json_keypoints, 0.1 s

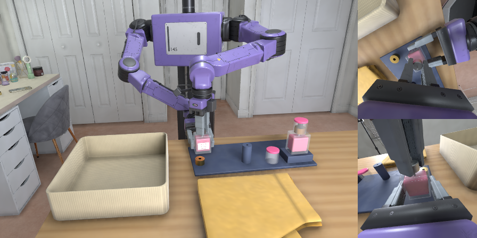R 567 142 39, 91 33 -25, 34 -94 0, 62. L 570 145 95, 0 1 -100, -95 32 0, 24. Camera 1398 271 491, -89 -23 -39, -23 97 -4
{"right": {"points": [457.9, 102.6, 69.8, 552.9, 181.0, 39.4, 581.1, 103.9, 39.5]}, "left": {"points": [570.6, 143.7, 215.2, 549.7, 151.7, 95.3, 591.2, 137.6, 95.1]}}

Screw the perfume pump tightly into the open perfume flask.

{"right": {"points": [457.7, 102.9, 69.6, 554.4, 176.5, 39.2, 579.1, 108.8, 39.3]}, "left": {"points": [571.2, 144.3, 215.1, 564.3, 152.5, 95.2, 576.8, 136.9, 95.1]}}
